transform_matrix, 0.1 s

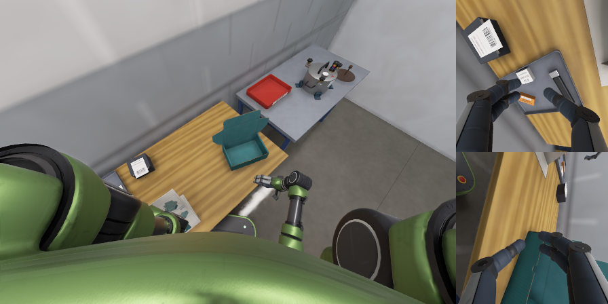R 361 -125 122, 17 85 -50, 10 49 87, 21, tips 0 -20 146, 12 18 147, -12 18 147. L 163 580 196, 25 27 -93, -93 -20 -31, 36, tips 0 27 146, 12 -26 147, -12 -26 147. Base. Camera 95 8 953, 46 6 -89, 12 -99 0
right matrix: -0.980 0.102 0.173 0.361 0.201 0.488 0.849 -0.125 0.002 0.867 -0.499 0.122; gripper: 0.021; thumb: 0.000 -0.020 0.146; index: 0.012 0.018 0.147; middle: -0.012 0.018 0.147
left matrix: 0.272 -0.929 0.250 0.163 -0.941 -0.203 0.269 0.580 -0.200 -0.309 -0.930 0.196; gripper: 0.036; thumb: 0.000 0.027 0.146; index: 0.012 -0.026 0.147; middle: -0.012 -0.026 0.147
base: 0.000 0.000 0.000

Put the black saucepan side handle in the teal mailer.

right index: 0.012 0.018 0.146; middle: -0.012 0.019 0.147
left matrix: 0.462 -0.855 0.235 0.115 -0.877 -0.401 0.265 0.613 -0.133 -0.329 -0.935 0.173; gripper: 0.038; thumb: 0.000 0.028 0.146; index: 0.012 -0.027 0.147; middle: -0.012 -0.027 0.147
